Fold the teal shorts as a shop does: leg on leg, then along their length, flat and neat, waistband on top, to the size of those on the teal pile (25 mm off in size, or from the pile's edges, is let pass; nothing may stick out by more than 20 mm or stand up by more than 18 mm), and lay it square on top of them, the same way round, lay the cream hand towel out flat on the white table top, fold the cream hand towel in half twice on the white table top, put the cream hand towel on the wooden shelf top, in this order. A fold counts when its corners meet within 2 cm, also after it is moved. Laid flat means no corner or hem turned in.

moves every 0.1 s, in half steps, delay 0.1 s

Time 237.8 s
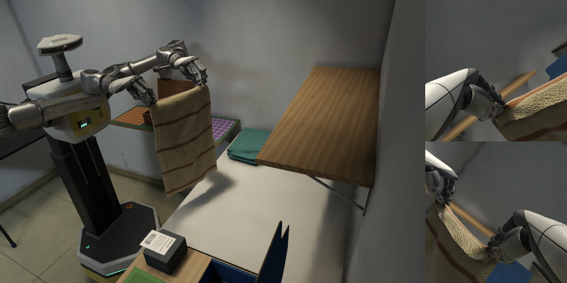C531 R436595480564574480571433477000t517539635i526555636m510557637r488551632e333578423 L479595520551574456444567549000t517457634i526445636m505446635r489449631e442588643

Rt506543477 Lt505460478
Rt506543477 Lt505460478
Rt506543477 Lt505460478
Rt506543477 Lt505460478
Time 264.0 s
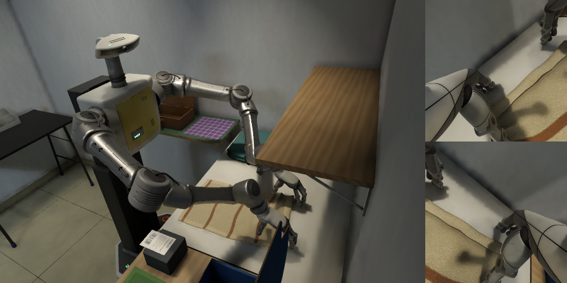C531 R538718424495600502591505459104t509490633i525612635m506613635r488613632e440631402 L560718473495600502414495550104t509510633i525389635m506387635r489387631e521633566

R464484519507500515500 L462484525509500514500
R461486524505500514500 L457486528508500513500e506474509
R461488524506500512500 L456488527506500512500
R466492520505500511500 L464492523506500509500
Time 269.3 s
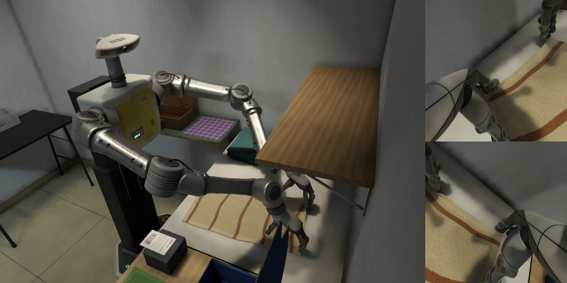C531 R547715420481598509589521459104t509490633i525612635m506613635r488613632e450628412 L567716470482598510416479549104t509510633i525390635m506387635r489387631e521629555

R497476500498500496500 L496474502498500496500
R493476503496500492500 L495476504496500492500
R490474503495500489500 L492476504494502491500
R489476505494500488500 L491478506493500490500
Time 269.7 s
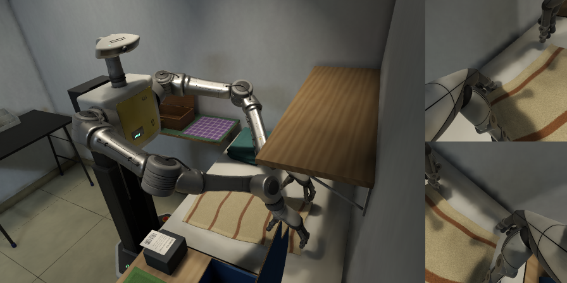C531 R547711420485599507590516459104t509490633i525612635m506613635r488613632e449625410 L568711470486599508415484550104t509510633i525390636m506387635r489387631e522625557

R488480506495500489500 L489480505493500490500
R489486505497500490500 L491484506494500491500
R492490504497500493500 L492490504497500493500
L493494503
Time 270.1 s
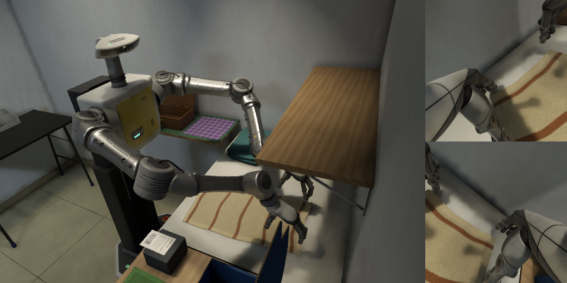C531 R546707420493600503591508459104t509490633i525612635m506613635r488613632e445623405 L566707471493600504414492551104t509511633i525390636m506387635r489387631e523625563

R496498502
R497498500e505498506
Re505498506
hold
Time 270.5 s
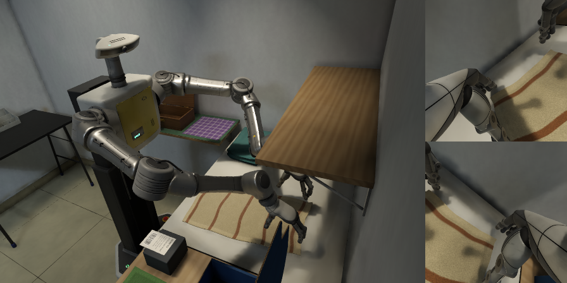C531 R545707421494600503591507459104t509490633i525612635m506613635r488613632e444623404 L566707471494600504414493550104t509510633i525390635m506387635r489387631e523625564

B499500500
B493499500
L499498502498500499500 B482497500
B469496500
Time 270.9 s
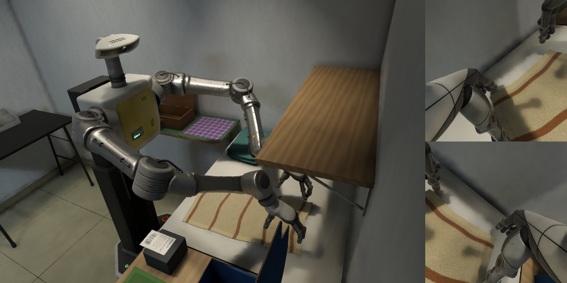C531 R544708421493600503591508459104t509490633i525612635m506613635r488613632e443622405 L565708471494600504414492550104t509510633i525390635m506387635r489387631e522624564

R490490503500500497500 Lm500500501 B457494500
Rm500499500 B447493500
L494496501500500500500 B441492500
B438492500
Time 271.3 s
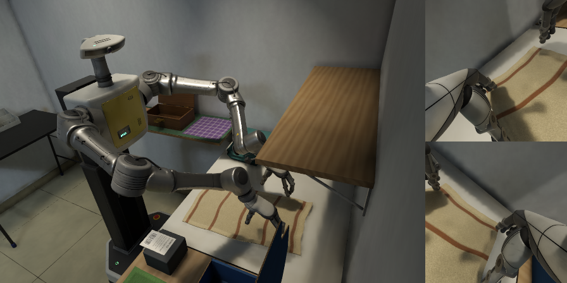C531 R525706428494600503591506459104t509490633i525612635m506613635r488613632e427622410 L545707478494600503414493551104t509510633i525390636m506387635r489387631e506624571

B437491500
L500500500 B440492500
B446493499
B453494499
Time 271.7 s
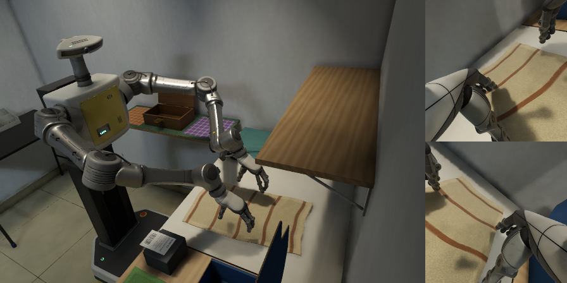C531 R500706437494600503591506459104t509490633i525612635m506612635r488613632e402623419 L520707487494600503414493551104t509510633i525390636m506387636r489387631e480625579

R500502500 B464495500
B476497500
hold
hold
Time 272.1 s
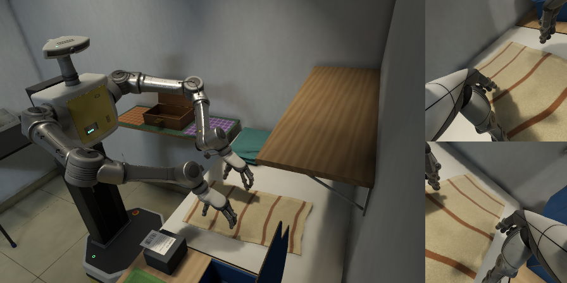C531 R486707441494600503591506458104t509490633i525612635m506612635r488613632e386623425 L507707491494600503414493551104t509510633i525390636m506387636r489387631e465625584

hold
hold
hold
hold
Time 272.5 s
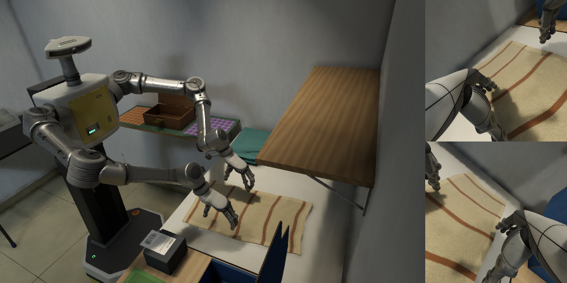C531 R488707441494600503591507459104t509490633i525612635m506612635r488613632e386623425 L508707491494600503414493551104t509510633i525390636m506387636r489387631e465625584

hold
hold
hold
hold
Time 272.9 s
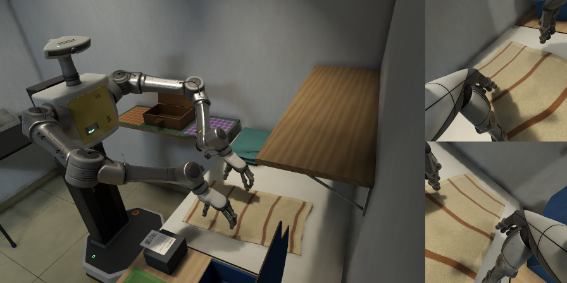C531 R487707441494600503591507458104t509490633i525612635m506612635r488613632e386623425 L508707491494600503414493551104t509510633i525390636m506387636r489387631e465625584

hold
Le501482486
Le503460472
Le502452467
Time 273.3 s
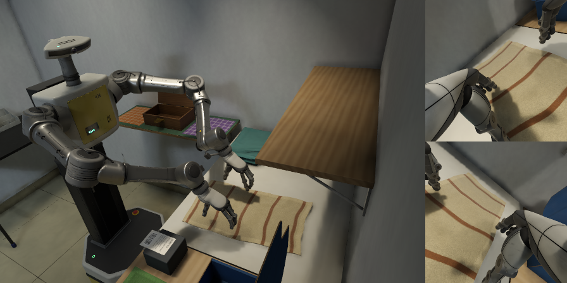C531 R487707441494600503591507458104t509490633i525612635m506612635r488613632e386623425 L508707491494600503414493551104t509510633i525390636m506387636r489387631e465623584

Le498450469
Le496450465
Le496456465
hold
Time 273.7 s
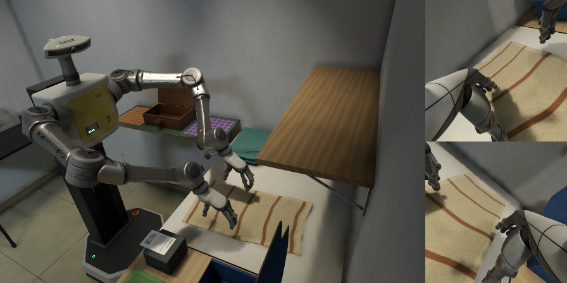C531 R487707441494600503591507458104t509490633i525612635m506612635r488613632e386622425 L508707491494600503414493551104t509510633i525390636m506387636r489387631e465612578

hold
hold
R488498506500500497500 L491500509500500497500
R479500512496500495500 L482500514496500495500
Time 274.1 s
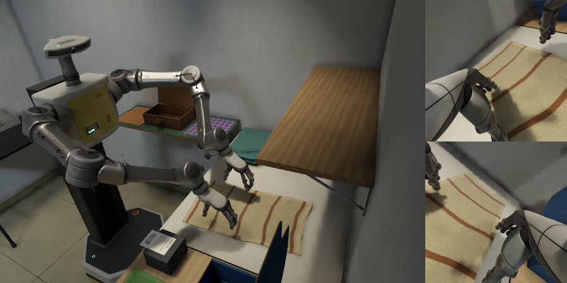C531 R487707441494600503591506458104t509490633i525612635m506612635r488613632e386623425 L508707491494600503414493551104t509510633i525390635m506387636r489387631e465608576

R464502519496502492500 L471502523496498492500
R456504527495502489500 L462504532495498489500
R446508530492502487500 L454506536492498487500e505524548
R440508536493500485500 L451508541491498486500e504526550
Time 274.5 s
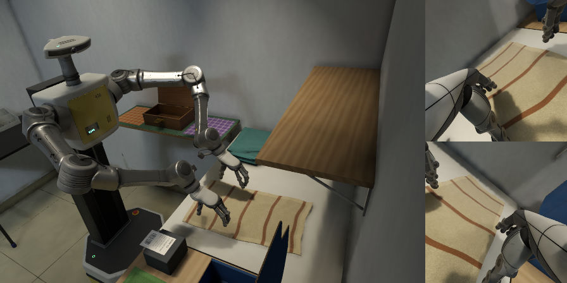C531 R480708445501600499590498457104t509490633i525612635m506612635r488613632e381625420 L502708496501600500413501550104t509510633i525390635m506387636r489387631e466611584

R437508536493500485500 L448508544491500486500
R437510536492502484500e470530483 L448508544492500484500
R437510536492502484500 L450510543492498484500
R437508536493502485500 L448510541491498486500
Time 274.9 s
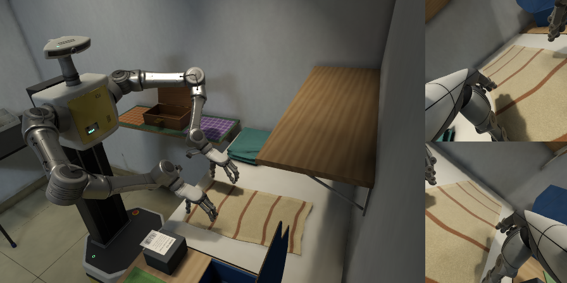C531 R467709452514599493589485457104t509490633i525612635m506612635r488613632e373631415 L492709505513599493414515549104t509510633i525390635m506387636r489387631e466616596

R437508536493502485500 L447508543491498486500e494536540
R437510536492502484500 L447508543492498484500e493532530
R437510536492502484500 L450510543492498484500e492536529
R439512537493502485500 L451510541492498484500e490540527
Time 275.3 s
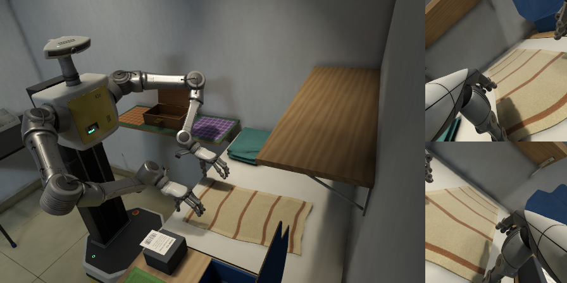C531 R455711459525596487586472457104t509490633i525612635m506612635r488613632e367638413 L481711513525596487416528546104t509510633i525390635m506387636r489387631e465624605

R444510534492502487500 L455510539492498487500e491534523
R452508529494502488500 L458510534494500488500
R463508520494500491500e493524507 L469508527496500492500
R475506514496500495500e498514506 L479504519497498493500
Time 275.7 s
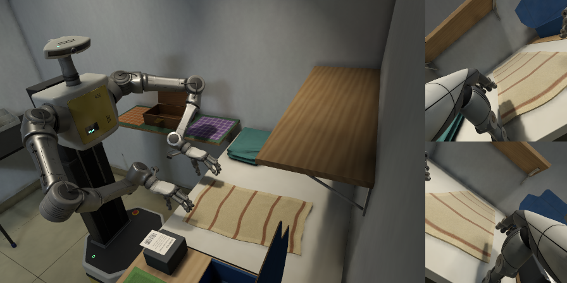C531 R444712466535592483582461457104t509490633i525612635m506612635r488613632e363647414 L472713521534592481419539543104t509511633i525390636m506387636r489387631e463631611

R485502507e500506503 L489500509
L493500503500500500500
R497498500500500500500
hold
hold
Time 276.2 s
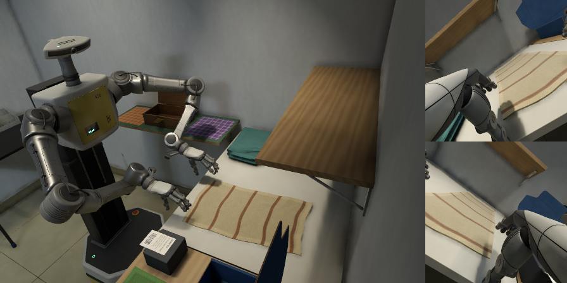C531 R442713467536591481581459458104t509490633i525612635m506612635r488613632e362649414 L471713522536591481419541542104t509511633i525390636m506387636r489387631e462633613

R497502500 L496504502
R497508500 L493508503
R496514499498500499500 L490514503
R494520501 L486520505500500497500
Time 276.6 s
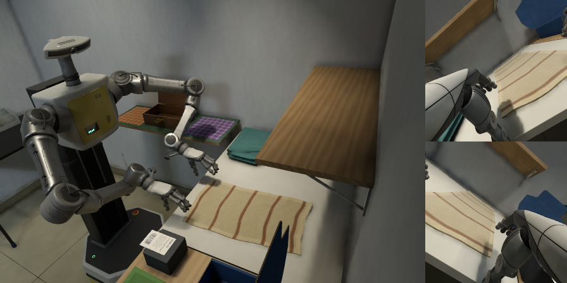C531 R442714467536591481581459458104t509490633i525612635m506612635r488613632e362649414 L470714523536591481419541542104t509510633i525390636m506387636r489387631e462634613

R494526501500500497500 L486524505
R494528501e498514506 L488528506e496520492
R496528499e500512507 L489528505498500499500e496520492
R496530499e500514507 L490530503e495522494
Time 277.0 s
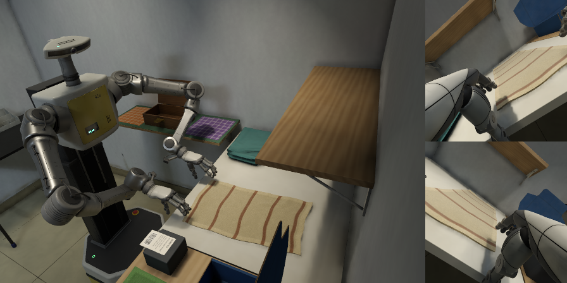C531 R441720467537591481580458458104t509490633i525612635m506612635r488613632e361653416 L468720524537591481419542542104t509511633i525390636m506387636r489387631e461639612

R496530499e499516509 L496530502e495522494
R497530500e500516510 L499530502e496520492
R500526500 L500526500
R500524500 L498522499
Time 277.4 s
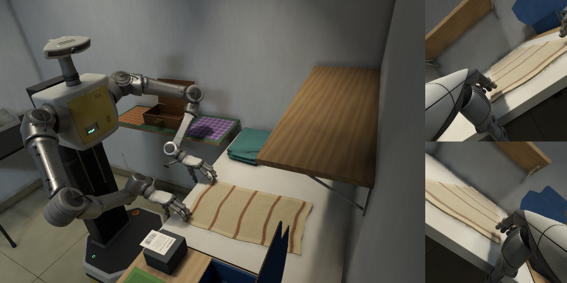C531 R441727467537591481580458458104t509490633i525612635m506612635r488613632e361656417 L467727524537591480420542542104t509511633i525390636m506387636r489387631e459643611

R500518500 L500516500
R498512499 L500512500
hold
hold
